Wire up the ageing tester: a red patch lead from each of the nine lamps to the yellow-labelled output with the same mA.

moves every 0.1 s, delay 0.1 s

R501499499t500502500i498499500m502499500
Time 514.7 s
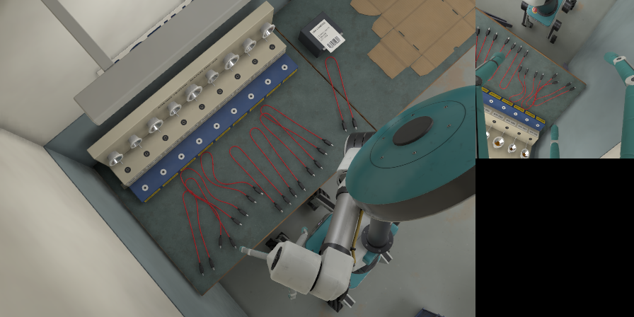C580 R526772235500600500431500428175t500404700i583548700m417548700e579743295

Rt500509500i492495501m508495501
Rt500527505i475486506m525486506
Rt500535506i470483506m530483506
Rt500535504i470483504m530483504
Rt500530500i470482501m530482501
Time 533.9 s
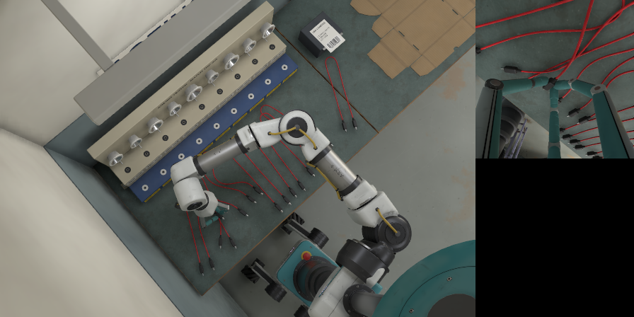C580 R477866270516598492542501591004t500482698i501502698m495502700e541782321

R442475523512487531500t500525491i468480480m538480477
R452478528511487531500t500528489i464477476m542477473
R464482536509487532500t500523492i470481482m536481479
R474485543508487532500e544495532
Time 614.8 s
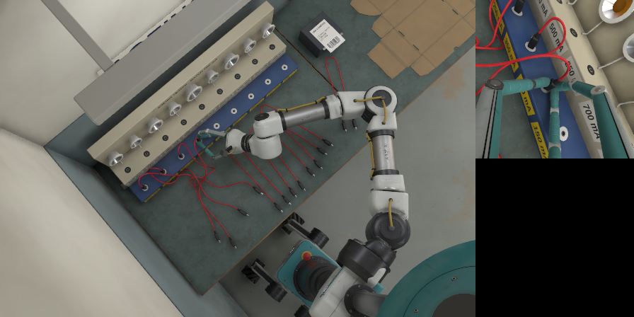C580 R466865335419555521510478597004t500485696i499504698m494503700e608808345

hold
hold
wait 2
Rt500496500i492491496m517491492
Rt500489500i506499502m500501499
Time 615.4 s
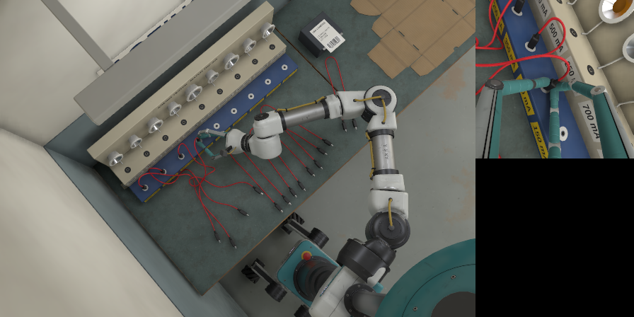C580 R466865335419555521510478597004t500485696i499504698m494503700e608808345

Rt500488500
Rm501502499
Rt500501501i502499500
Rt500506501i503497499
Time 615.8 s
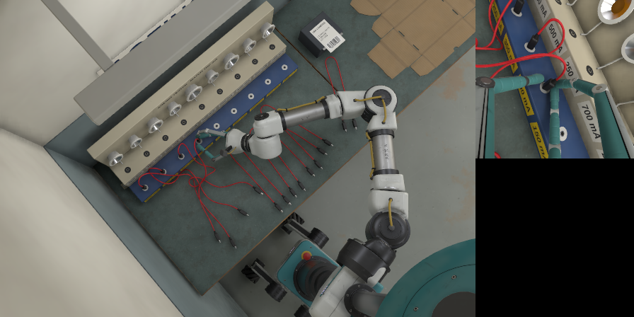C580 R466864335419555521510478597016t500472696i505505700m493504700e608808345

Ri503496499m503498499
Rt500503500i503494499m504497499
Ri502493500
Ri501493500m504497498
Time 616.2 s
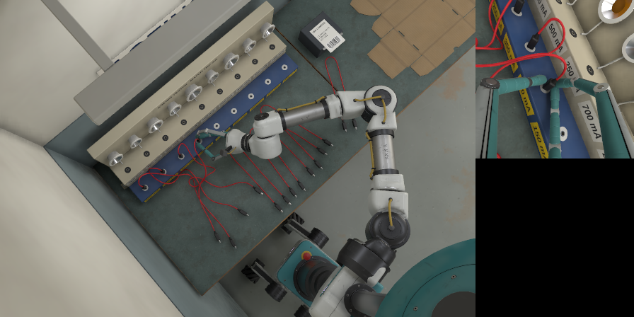C580 R466865335419555521511478597010t500478697i507503699m495503700e608808345

Ri500493500m503497498
Ri499494500m502498498
hold
R500499497500500500500
R505494496498501498500
R514486495494501495500e510485501
R524476494489502489500
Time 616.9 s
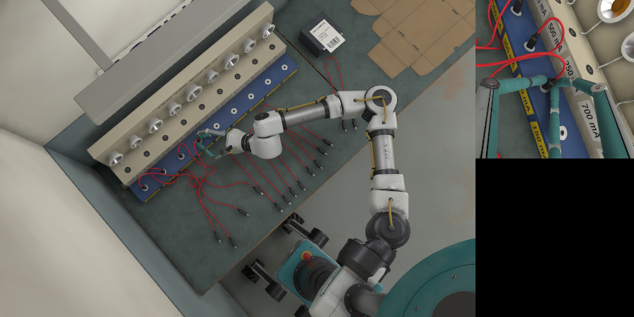C580 R467864335420556521511479597010t500478697i507502701m495503699e609807345

R531467492485502483500
R536467487484504477500i497505498m498502501
R539472478484506472500t500498501i498506499
R542483467486510470500t500496502m499502501
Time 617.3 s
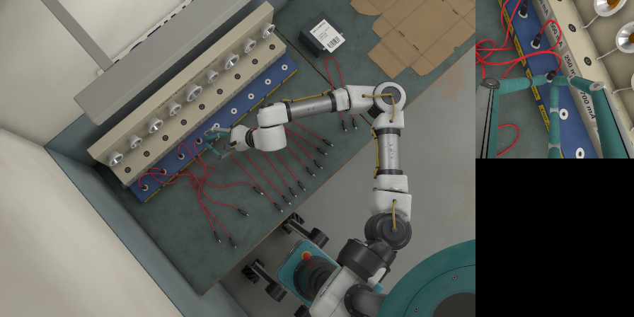C580 R477856332433573514512493599010t500478697i506501699m495502699e611797345

R544494457489513469500e470475499
R546503452491516469500
R546509451492517469500
R547512451491518469500t500499500
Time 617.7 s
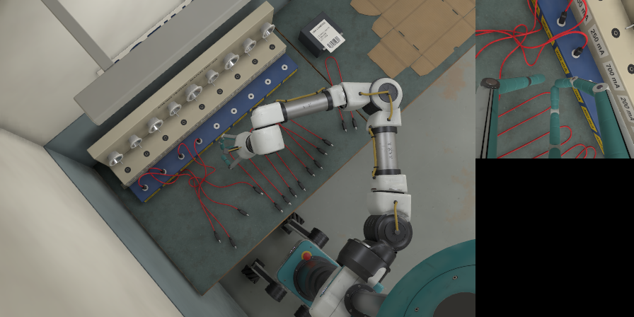C580 R493855318462592509526501597013t500475699i506503699m494504699e601790345

R546513451490517469500
R546513452489517470500e468500496
R546514453487517471500e474506496
R546515454486518472500e482512498
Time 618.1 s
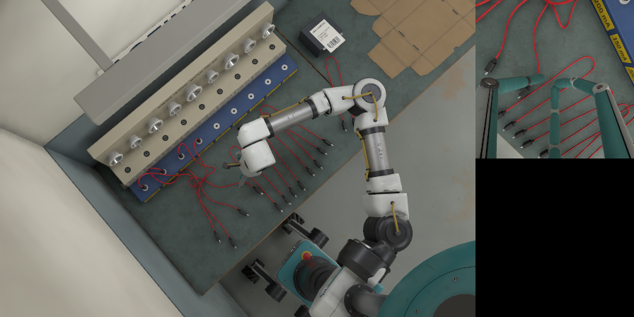C580 R511861301496600501544500590014t500474699i506503699m494504699e589789344

R547517455484518472500e489520499
R546520456483517474500e496526500
R544524459483516476500e503531501
R539525464484514480500e510531502
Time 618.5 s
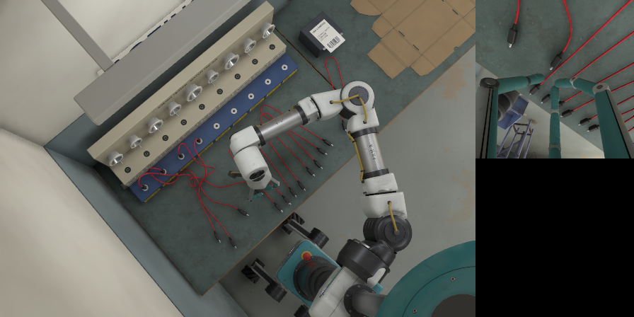C580 R527866285524595481561500579014t500474699i506503699m494504699e586796344

R532523471487511484500
R522516480490508490500
R512508488
hold
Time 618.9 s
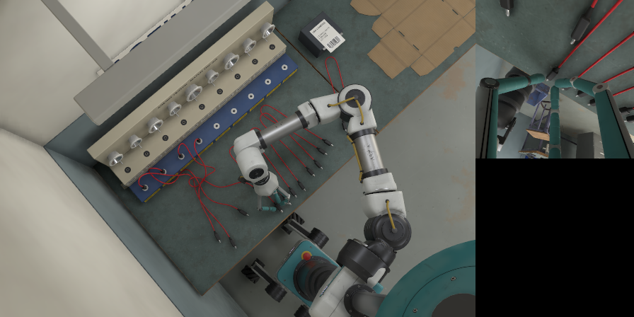C580 R538873275536586464571500571014t500474699i506503699m494504699e589803344

R501500497500500499500
hold
hold
R497505503500499500500
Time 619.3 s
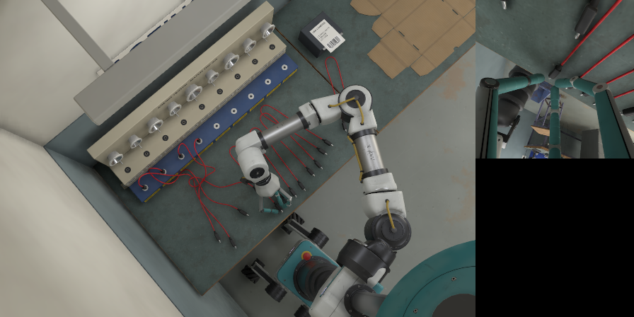C580 R539873274537585463571500570014t500474699i506503699m494504699e589804344

R494511506
R494515506
R496515504
hold
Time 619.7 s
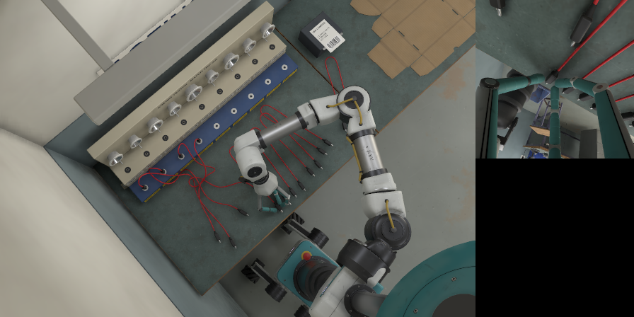C580 R537877276538585463571500571014t500474699i506503699m494504699e588806344

hold
R500501499i501500501
R500501499i503500502
Ri504500503
Rt500500501i507500504
Rt500503501i499498501m505498500
